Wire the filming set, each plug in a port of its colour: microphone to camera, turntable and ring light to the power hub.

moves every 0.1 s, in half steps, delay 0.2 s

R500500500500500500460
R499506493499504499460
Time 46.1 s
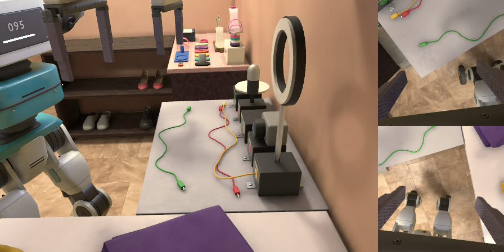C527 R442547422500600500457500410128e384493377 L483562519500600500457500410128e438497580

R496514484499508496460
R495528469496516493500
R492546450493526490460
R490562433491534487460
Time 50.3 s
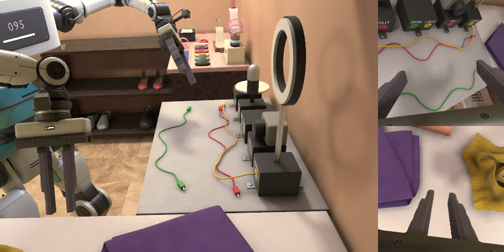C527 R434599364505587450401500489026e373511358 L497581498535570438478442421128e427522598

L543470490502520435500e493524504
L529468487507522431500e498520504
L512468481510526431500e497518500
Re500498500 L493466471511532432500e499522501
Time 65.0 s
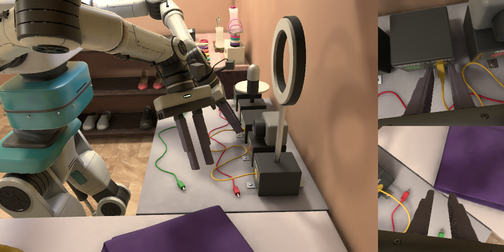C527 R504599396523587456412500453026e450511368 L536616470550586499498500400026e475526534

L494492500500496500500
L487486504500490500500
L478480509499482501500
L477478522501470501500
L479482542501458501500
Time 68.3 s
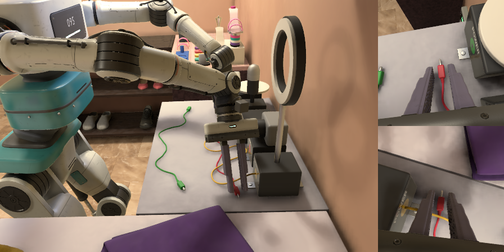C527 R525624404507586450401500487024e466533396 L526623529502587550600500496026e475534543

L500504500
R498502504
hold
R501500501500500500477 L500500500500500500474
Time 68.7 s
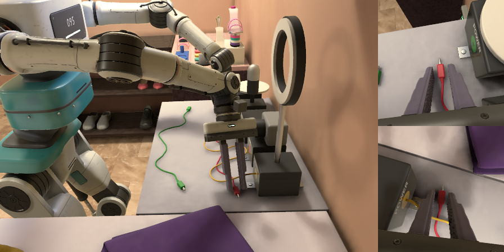C527 R525625406507586450401500487024e466534398 L526625529502587550600500496026e475535542

R500500500
R500500500
hold
hold
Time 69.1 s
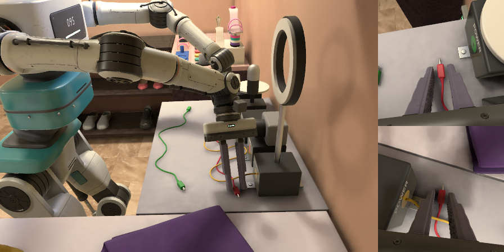C527 R525625406507587450401500487024e466534398 L526625529502587550600500496014e475535542

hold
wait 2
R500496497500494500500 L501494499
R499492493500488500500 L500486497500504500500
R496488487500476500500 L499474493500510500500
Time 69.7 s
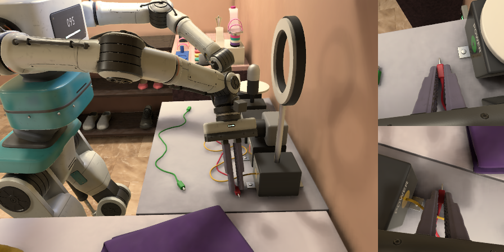C527 R525625406507587450401500487012e466534398 L526625529502587550600500496012e475535542

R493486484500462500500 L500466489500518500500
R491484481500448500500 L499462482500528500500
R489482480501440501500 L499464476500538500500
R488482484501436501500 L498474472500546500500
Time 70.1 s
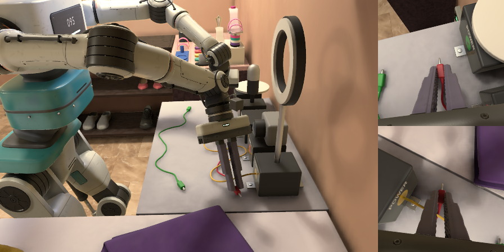C527 R524622403519586453407501463012e464530390 L526619527508587549599500485013e474531544

R488480492500434503500e456478423 L495486472501552501500
R490474504499434501500e452486425 L495492472501554501500
R494468514500436500500e455482440 L495494472499552501500
R497468532500442500500e467480462 L497496470499552501500
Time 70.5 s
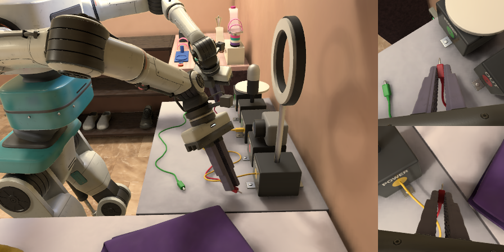C527 R522618401536587466431500427012e456523373 L526614522523586545589500455012e473524549

R499474555500452500500e486482488 L495498472500554500500
R503482577500464500500e511486517 L498494472500554500500e489478527
R504492592500472500500e528492539 L497496473499554501500
R506500604500478500500 L498496474499552501500
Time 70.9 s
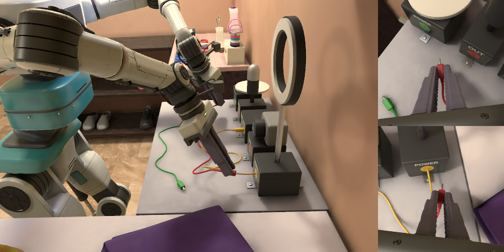C527 R521612408548586485469500405012e449519365 L525613515539587532564500423012e471520555

R508504605500482500500 L501498475500552500500
R511510594500486500500 L508504479499548499500
R517514577503486500500 L515512486499542499500
R522520553503486500500 L517518492500532500500
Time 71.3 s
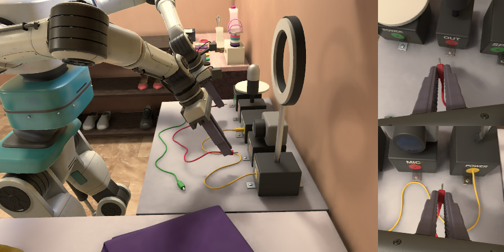C527 R522611432550587493488499401012e457518376 L525612509549587512523500403012e469517561

R522522529500490500500 L521520497500524500500e497516514
R518520511500494500500 L518516499500516500500e498524513
R513512502501496499500 L511512500500508500500e498524513
R507506499
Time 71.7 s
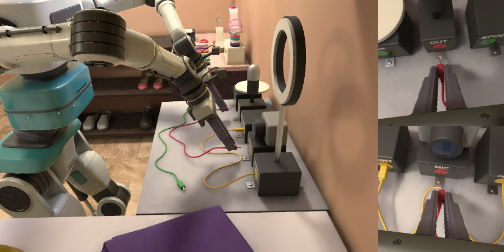C527 R526615442550587498496500400012e462522384 L528616507550587501502500400012e467519566

hold
hold
hold
R506500503 L508500500
R512500508 L516500499
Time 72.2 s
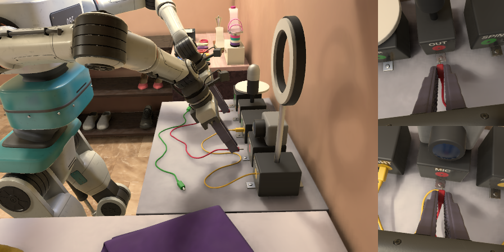C527 R528617442550587499497501400012e462523385 L530617507550587499498500400012e467522567

R517500506 L517500498
R515500502 L517500498
R516500499 L517500498
R517500501 L516500499
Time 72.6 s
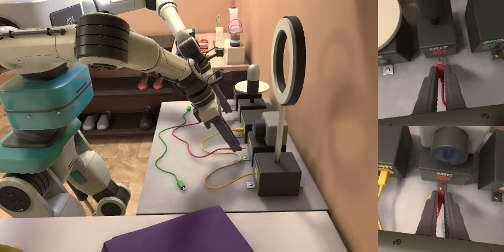C527 R530617443550587499497501400012e463524386 L532617507550587499498500400012e468523566

R517500501 L516500499
R517500501 L520500501
R521498499500498497500 L521498502500500497500
R524498499499498496500 L524498502500500494500
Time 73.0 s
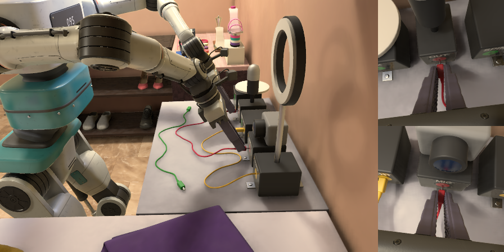C527 R533617443550587499497501400012e463525388 L535617507550587499498500400012e468523565

R527496500499500493500 L527496502
R527496500 L528496501499500493500
R527496500
L521496502
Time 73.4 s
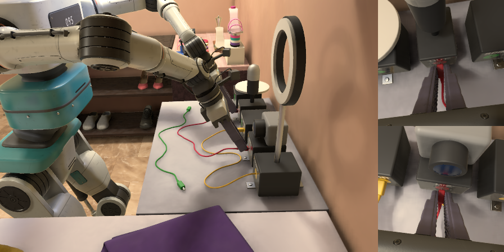C527 R535617443550587498498499400012e464525389 L537617507549587499498500400012e469524564

hold
hold
R530494500500500492500 L531494501500500492500
R538494500500500489500 L540494501500500489500
hold
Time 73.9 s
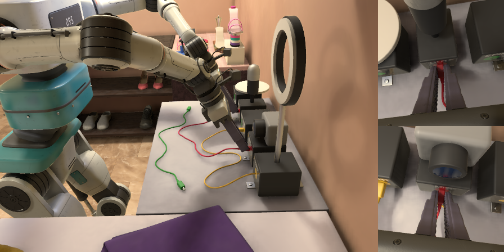C527 R536617443550587498498499400012e464525389 L538617507550587499498500400012e469524564

R535494500502500490500
R523496501503500494500 L525496501499500493500
R508498500501500499500 L510500502499500499500
R501500501501500499500 L501500501
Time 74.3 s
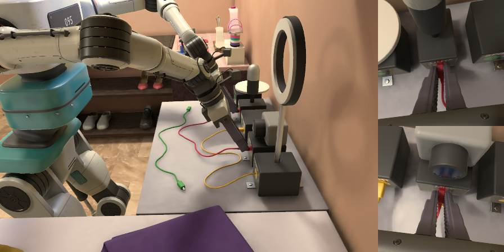C527 R536617443550587498498499400012e464526390 L538617507550587499497500400012e469524563

R496500501 L499500501
L497500500
hold
hold
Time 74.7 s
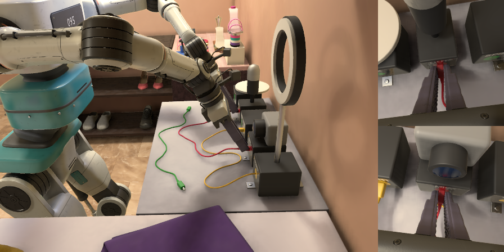C527 R536617443550586499497500400012e464525388 L538617507550587498497500400012e469524564

R496500501500500500514 L497500500501500501514
hold
hold
L496500501
hold
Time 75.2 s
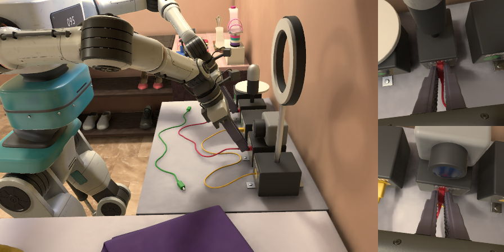C527 R536617443551586499498500400012e463525388 L538617507550587499497500400012e469524564

hold
R499496499 L499498499500498500500
R494492500500504500500 L494492500500496500500
R486486500500508500500 L484484501500490500500
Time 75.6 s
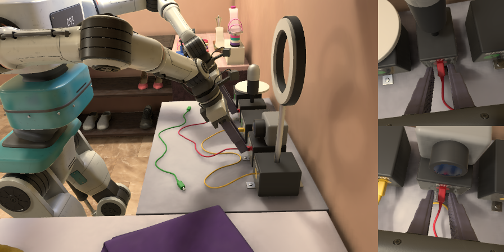C527 R535617443550586499498500400026e463525388 L537617507550587499497500400026e469524564

R476480498500514500500 L474478505500482500500
R462476489500524500500 L461476511500472500500
R448480477500532500500 L451478521500462500500
R438488465499542501500e495478494 L441486530500450500500e500484492
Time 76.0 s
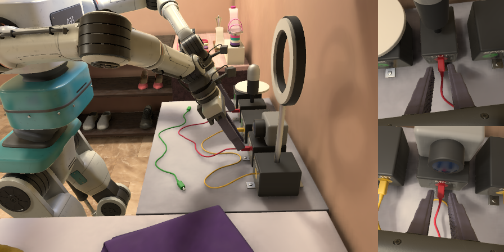C527 R532614443550586496491500400026e463523388 L534614507550587503505500400026e468522564

R429496454499548501500e495482494 L435498539500440500500
R423502446500552500500 L432502544500436500500
R421504442501556501500 L432504547501434501500
R423504441500556503500 L433504549501434501500
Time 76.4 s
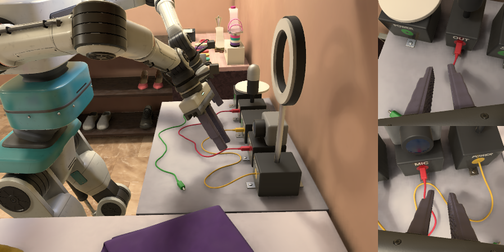C527 R519611436547586481462500407026e462519386 L521611514546586520541499409026e468519564

R424504442499556501500 L433504549501434501500
R427504445499552501500 L437504547500436500500
R435502451499546501500 L443502542500444500500
R450502461500536500500 L456502532501456501500
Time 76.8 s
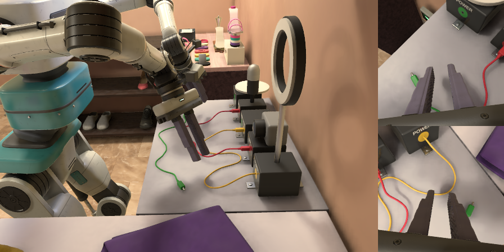C527 R502612423535586464428501431026e460519382 L506612524530587540580500440026e469521563

R467502476500524500500 L471502522501470501500
R482502487500514503500 L484502512500484500500
hold
R499500499
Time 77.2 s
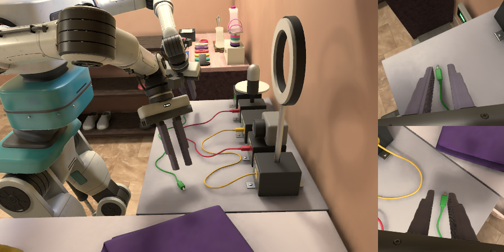C527 R491612414524586456412501453026e459520379 L496612531515586548595500470026e468523565

R500500500500500500500
hold
L500500500
R500506500 L500504500
R500516500 L500514500
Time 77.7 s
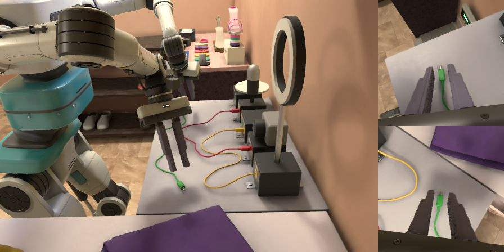C527 R490612414522587455410500456026e458520378 L496612532514586548596500472026e468523565

R500530500 L499530501
R499542501 L499542501
R499544501 L499542501500498500500
R500538500e508516512 L500536500e503514492
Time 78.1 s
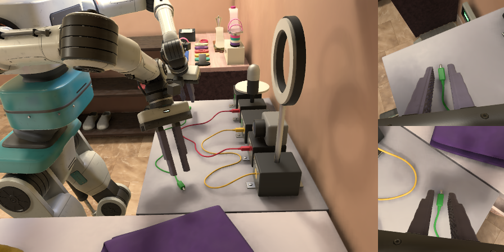C527 R490617414522587455410500455026e459522379 L495617532514586548596500472026e468525565

R501526501 L499526499e505508490
R500516500 L499518499
R500508500 L500510500
R500504500
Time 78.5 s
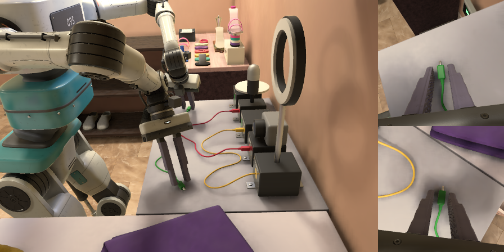C527 R490624414522587455410500455026e461526381 L495623532514586548596500473026e469528563

hold
hold
R500498500500500500474 L500500500500500500474
hold
R500500500
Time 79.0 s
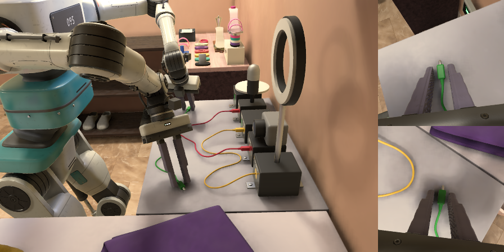C527 R489625414522587455410500455026e461527381 L495625532514586548596500473026e470529563

hold
hold
hold
hold
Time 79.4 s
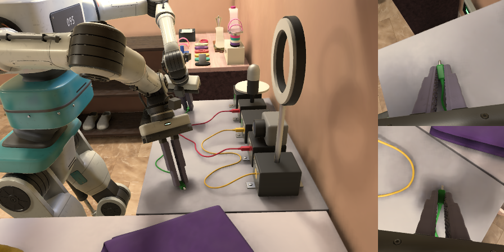C527 R489625414522587455410500455012e461527381 L495625532514586548596500473013e470529563

hold
R501494501 L500494500500502500500
R504486507500498500500 L503488500
R511474520500494500500 L508476500500508500500
R517464533500488500500 L515466502500516500500
R528462553500478500500 L525462504500526500500
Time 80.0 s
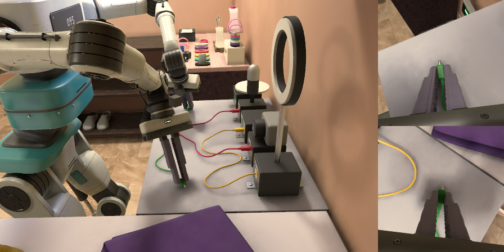C527 R490623415523587456411500454012e461526382 L496623532514586548596500471012e469528563

R536466573500472500500 L532464505500534500500
R542476589499466499500 L538474506500542500500
R546486596501462499500 L541484506500548500500
R547492601501460499500 L542490507500552500500
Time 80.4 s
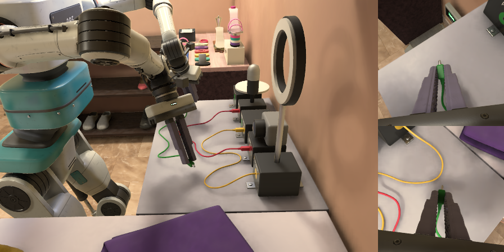C527 R497615428530587460420500440012e463522388 L502615533525587543587500451012e467523567

R547494604500460500500 L544494509500554500500
R547494604500458500500 L545494507500554500500
R549494602501458499500 L545494507500554500500
R550494601501460499500 L546494509499554499500e461512552
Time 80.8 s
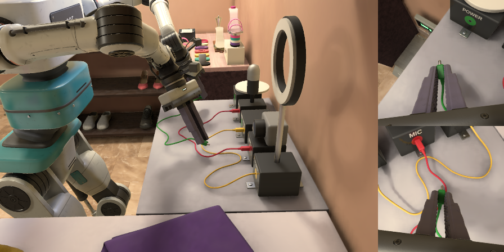C527 R507613451540587470442499419012e467522402 L511613535540587531561500421012e462520575

R549496599501460499500 L545496510499552499500e460514551
R549500591501458499500 L545502510500548500500e469514537
R550506574501460499500 L544506506500544500500e478520526
R545514548501466499500 L537514504500536500500e485522519
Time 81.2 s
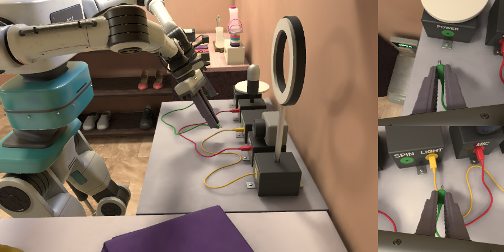C527 R518612473547587484470499405012e468525415 L521612537548587512525500403012e454521586

R537518528501472499500 L530520505501526499500
R527516511501480499500 L521516502501516499500
R515514502500488500500 L513510499500510500500
R507506499500494500500 L504504499
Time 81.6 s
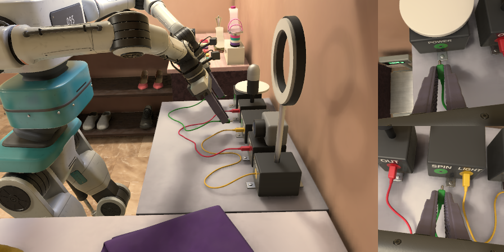C527 R527615483550586497494500400012e468528420 L529616538550587501501500400012e451525590

R503502497
hold
hold
R508500503 L509502497
